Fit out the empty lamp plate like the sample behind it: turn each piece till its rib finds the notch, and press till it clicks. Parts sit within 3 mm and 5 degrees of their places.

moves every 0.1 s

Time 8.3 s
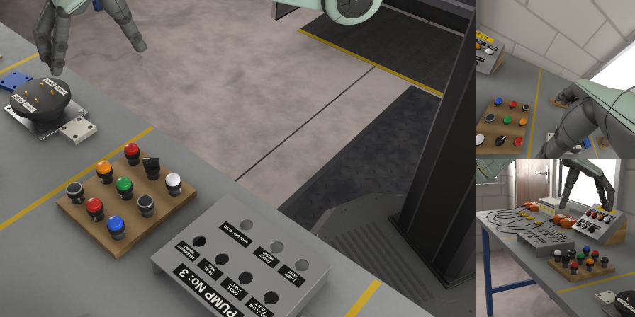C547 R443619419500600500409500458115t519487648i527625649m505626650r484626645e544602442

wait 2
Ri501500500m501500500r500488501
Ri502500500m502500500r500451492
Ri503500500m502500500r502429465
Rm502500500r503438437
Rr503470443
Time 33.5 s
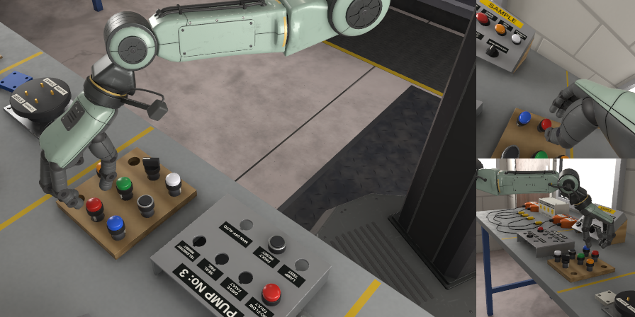C547 R438662384501600500416501445033t520530649i531582650m508582650r486548580e542599429

hold
R501505499500500501500
R501511499
R501514499
R499513499
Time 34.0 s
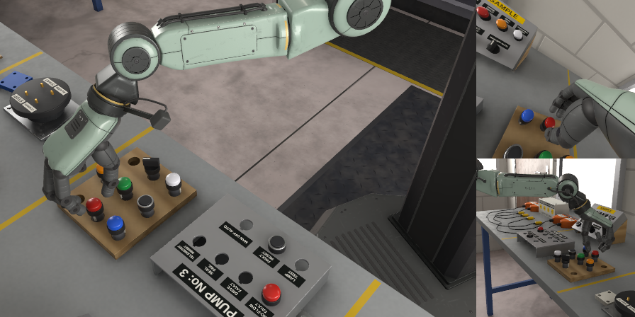C547 R438666383500600500416500445033t520530649i531582650m508582650r486548580e543599429

R500512500
R500510500
R500507500
R500503500
R500501500
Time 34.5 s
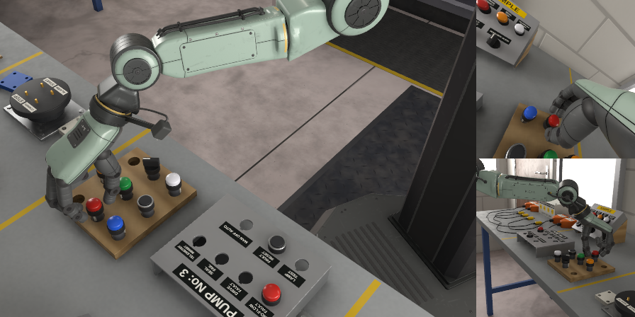C547 R438670383500600500416500445033t520530649i531582650m508582650r486548580e542599428

Rt500503500i500497500m500498500
Rt500506500i500494500m500494500
hold
Rt500505500i499494500m500494500
Rt500500499i499494500m500497500
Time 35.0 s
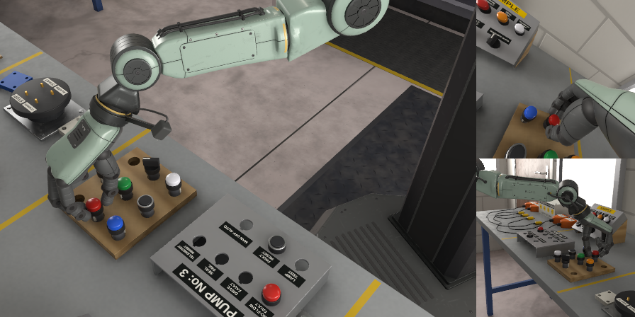C547 R438670383500600500416500445023t520534649i531576651m509577650r486548580e542599428

Rt500502499i500498499m500499499
Rt500507499i500498499m500498499r500500498
Rt500508499r500500496
Rt500506499
Rr500500496
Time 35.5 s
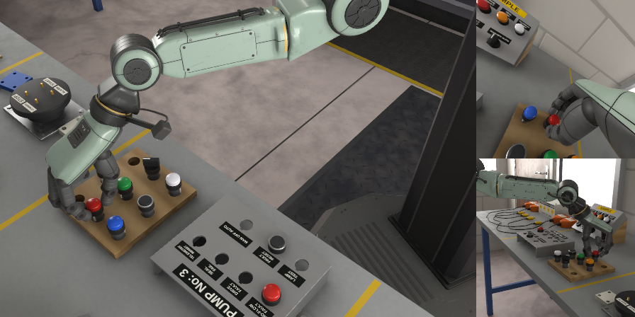C547 R438670383500600500416500445022t520535649i531576650m509576650r486548576e542599428

Rr500501497
Rr500501497
hold
R500498500r500501498
R500487500i499497499m499497499
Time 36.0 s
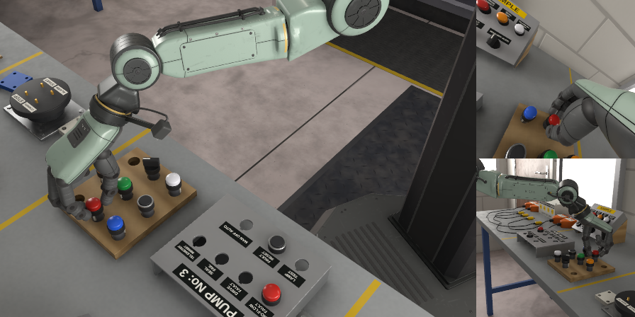C547 R438669383500600500416500445022t520535649i531576650m509576650r486550572e542599428

R502476499
R510468495500503500500
R519467490500507500500
R530475483500510500500
R540487477500512500500
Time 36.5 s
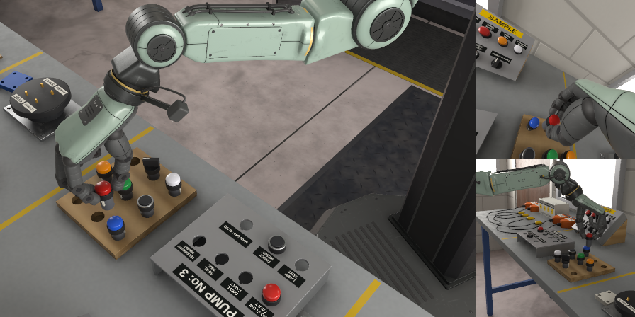C547 R448655378499600499411499455022t519535649i531575650m508576650r486550572e551604428

R544496475500513500500
R544500475500513499500
R544501475500513499500
R544501475501514499500
R544501476501514499500
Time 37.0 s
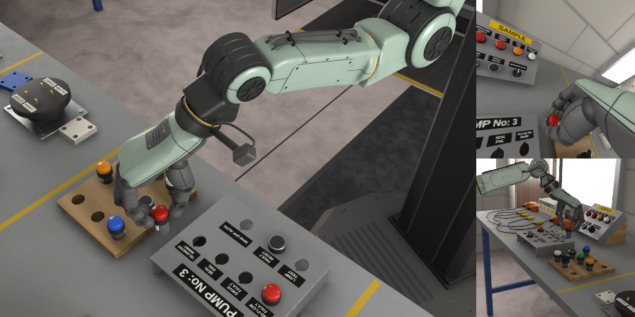C547 R472654365499600500402499480022t519535649i531575650m508576650r486550572e569612425

R544501475500514500500
R544501475500514500500
R544501476500513499500
R543502476500511499500
R539505478500510499500
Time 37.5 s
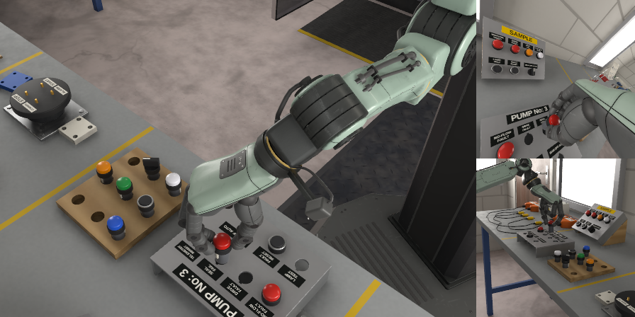C547 R497655352499600500400499504022t519535649i531575650m508576650r486550572e580614422

R528509484500507499500
R516512490500504499500
R507509496
R502504499500500499500
R500502500
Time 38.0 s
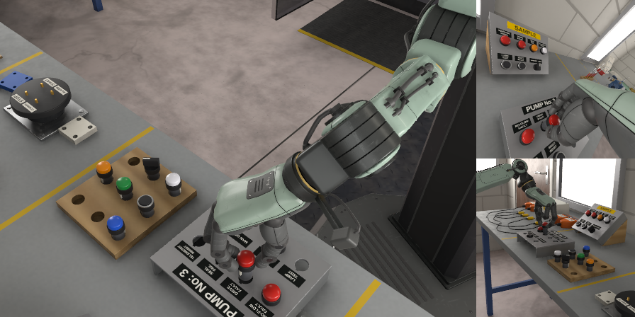C547 R503659349499600500400499510022t519535649i531575650m508576650r486550572e583614421

hold
hold
R500503500501499500500
R501506499501498500500
R501509499
R500512500500499500500
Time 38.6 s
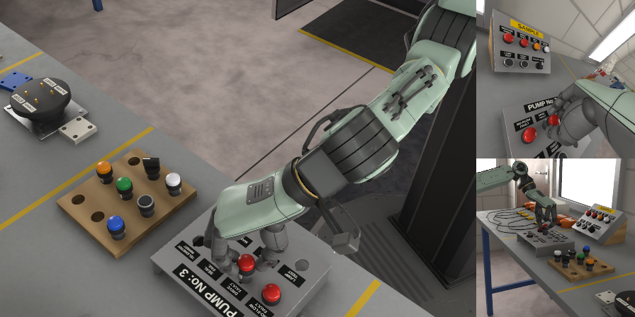C547 R503661349500600501400499508022t519535649i531575650m508576650r486550572e583614421

R500513501
R500512500
R500510500
R500507500
hold
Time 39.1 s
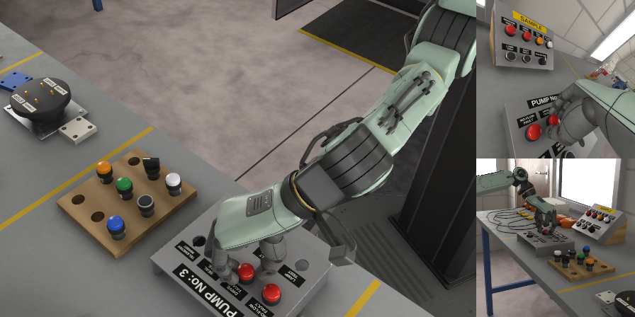C547 R503667349499600501400499507022t519535649i531575650m508576650r486550572e583614421

hold
Rt499504499i500498500m500498499
R500501500t500501500i500499500m500499500
Rt500499500i500501500m500501500
hold
Rt500499500i500501500m500501500
Rt500499500i500501500m500501500
Rt500496500i500503500m500504500
Rt500494500i500505500m500505500r500499502
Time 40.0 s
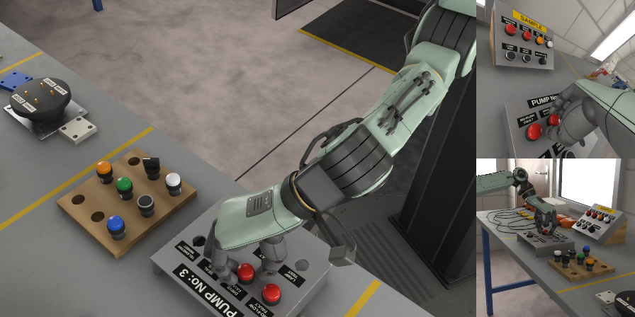C547 R503668349500600501400499507025t519533649i531577650m508578650r486550572e583614421

Rt500494500r500499505
Rt500495500i500503500r500499506
R500499500r500499505
R500494500r500499503
R499488500t500501500
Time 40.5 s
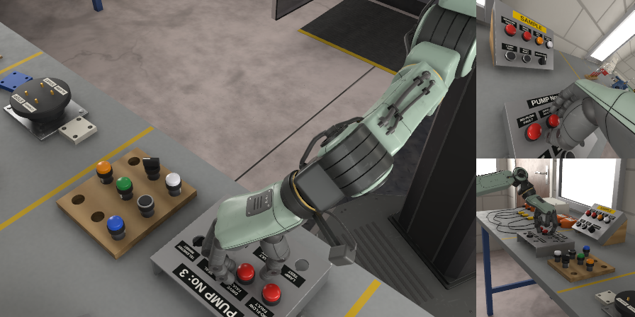C547 R503667349500600501400499507036t519527649i531582650m508582650r486548578e583614421

R497485500500500499500t500502500r500500501
R494485501t500503500
R489490502
R485496502t500501500
R485501501
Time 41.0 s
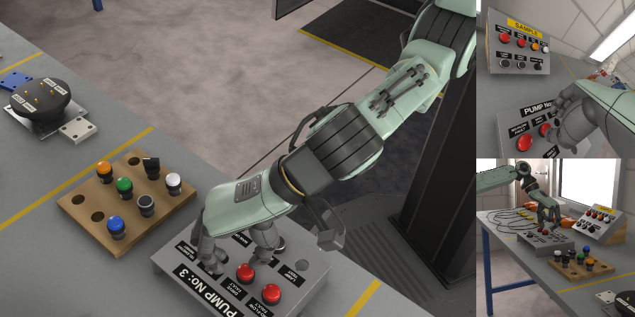C547 R499661349501600501400500507033t519530649i531582650m508582650r486548579e580613420

R488504501
R493508501
R498510501
R501514501
R501517501t501502500
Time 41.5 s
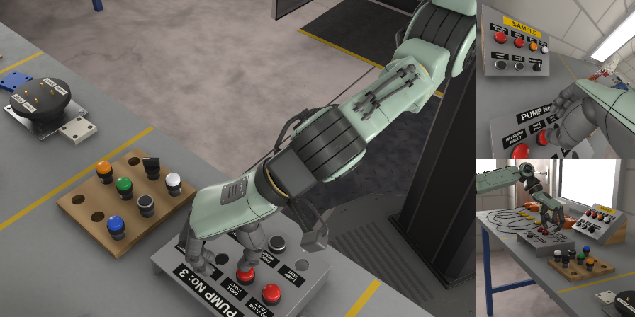C547 R495662349501600500400501507034t519529648i531582650m508582650r486548579e578612418

hold
R500516502
Rt503502501
R501516502
R501514502t503503501
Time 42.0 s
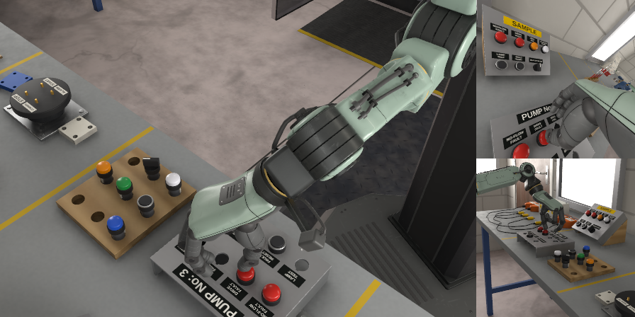C547 R495662349502600499400502507034t518529649i531582650m508582650r486548579e578612418

R501503502t504503501
R498491504501500502500
R486482514500498503500t502502500
R475480527500496502500t499500500
R468487535500495501500t498499500
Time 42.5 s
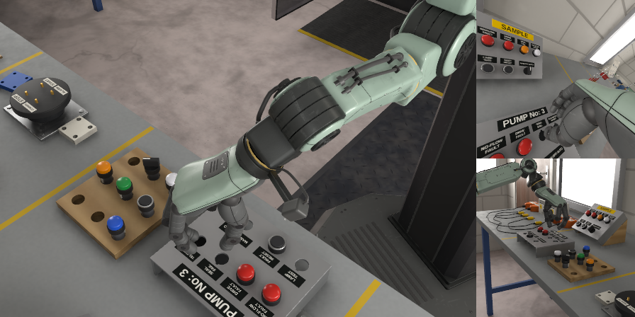C547 R487656357500600500400500503032t521532649i531582650m508582650r486548579e577613421

R464494536500495501500
R463499536501495500500
R463500536501494500500
R464500536500494501500
R464500537500494501500
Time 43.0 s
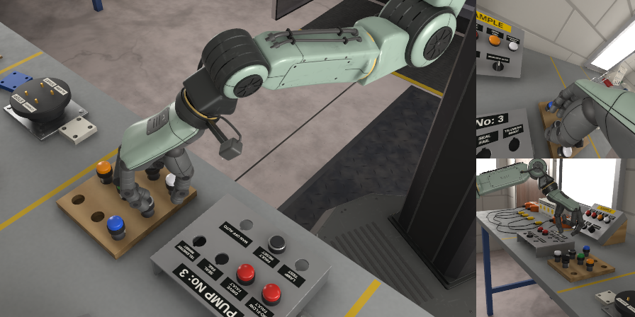C547 R467655377501600500400501492032t520531649i531582650m508582650r486548579e570612427

R464499537500494501500
R464500536500494501500
R464501536500494500500
R464500536500495500500
R465503536500496501500
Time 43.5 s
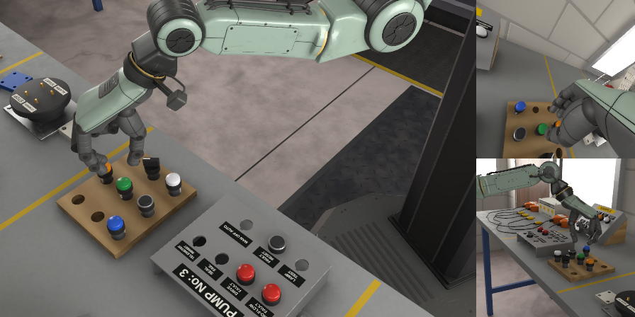C547 R447655396501600500402501481032t520531649i531582650m508582650r486548579e558608432

R469508532500496501500
R478512522500497501500
R488515512
R496511504
hold
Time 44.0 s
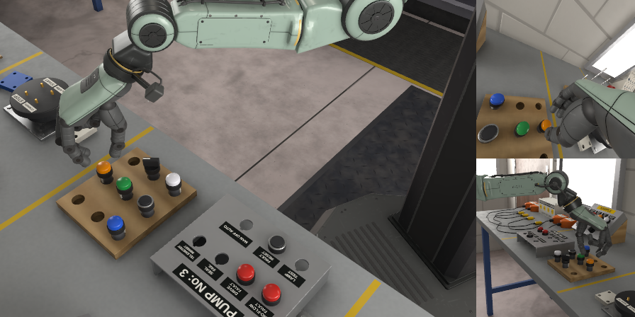C547 R438661405500600500403500477032t520531649i531582650m508582650r486548579e550605435

hold
R501500500500499500500
hold
hold
R500506500
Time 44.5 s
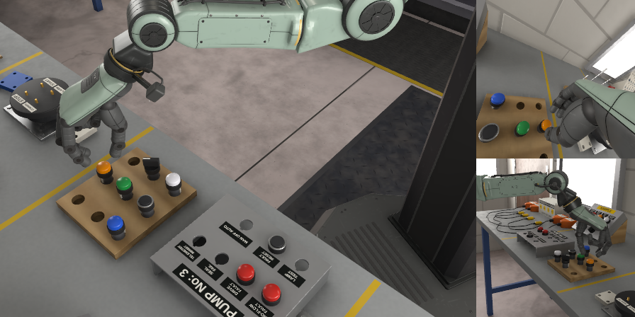C547 R438661405500600500403500477032t520531649i531582650m508582650r486548579e550605435

R500512500
R499514500
R499514500
R500512500
R501510500
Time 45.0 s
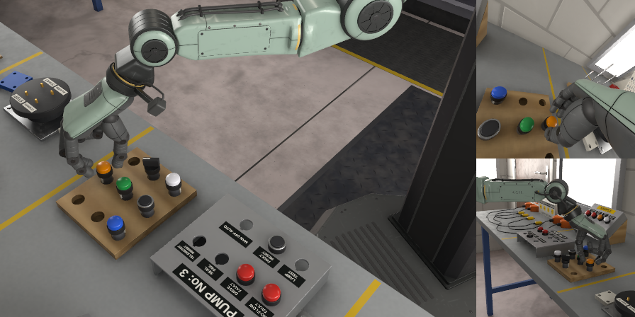C547 R438669405500600500403500477032t520531649i531582650m508582650r486548579e550605435

R501507500
R500505500
hold
hold
Rt500504500i500498500m500498500
Rt500507500i500494500m500494500
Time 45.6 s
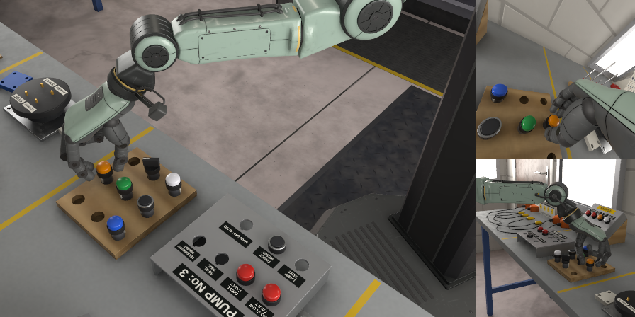C547 R438670405500600500403500477032t520531649i531582650m508582650r486548579e550605435

hold
Rt500507500i500494500m500494500
Rt500501499i500499499m500497499
Rt500506498i499497499
Rt500508498r500500497
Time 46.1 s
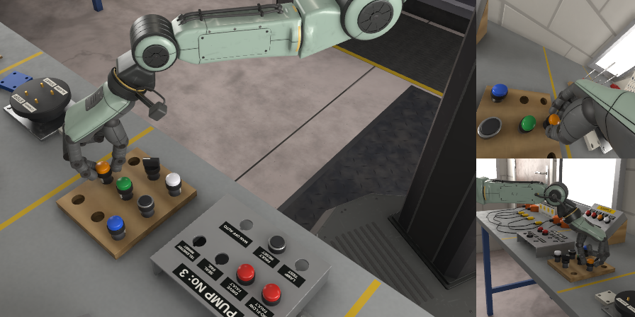C547 R438670405500600500403500477023t520535649i531577650m508576650r486548579e550605435

Rt500508498r500500496
hold
Ri500496499m500497499r500500497
Rr500500497
R500498500
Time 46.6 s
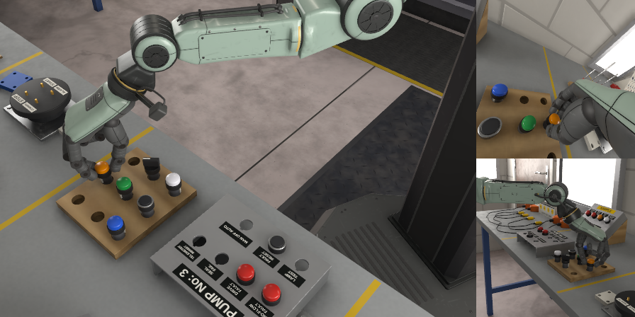C547 R438670405500600500403500477022t520537649i531577650m508577650r486548574e550605435

R500487500r500501498
R502476498500501500500
R508468493500502500500
R516467485500503500500
R526476476500505500500r500501499
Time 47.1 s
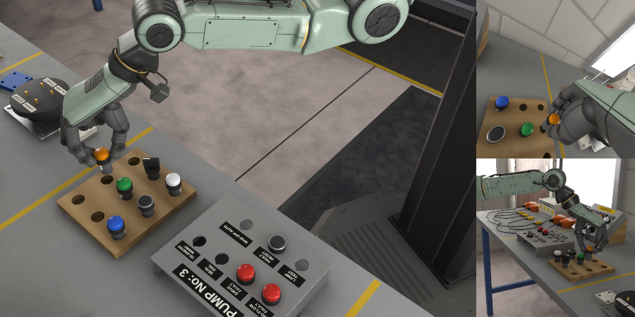C547 R441658402499600500402499479022t520537649i531577650m508577650r486549572e553607434

R534488470500506499500
R537496467500506499500
R538499466500506499500
R538501466500506499500
R537501467500507500500
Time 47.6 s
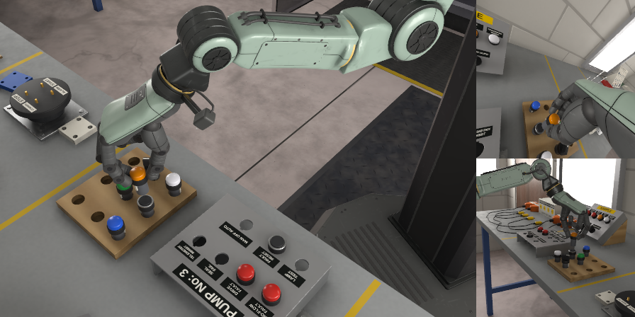C547 R461654385500600500400500491022t520537649i531577650m508577650r486550571e567612430

R537501467500507500500
R537500466500506499500
R537500466500506499500
R536500467500506499500
R536503469500505499500
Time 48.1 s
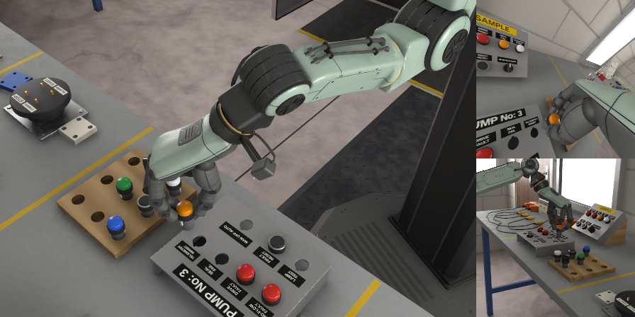C547 R482655367500600500400500504022t520537649i531577650m508577650r486550571e577614426

R533504471500505499500
R523508479
R513511488500502500500
R506510495
hold
